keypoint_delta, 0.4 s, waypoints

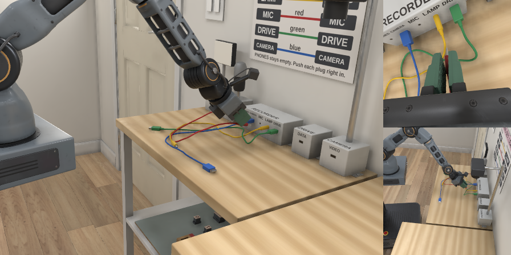R 152 325 1026, 63 70 32, 32 14 -94, 8. Base. Camera 1207, 1 33 94, 100 -3 0

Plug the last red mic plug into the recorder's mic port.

R503529531511475519513470538 B500500500
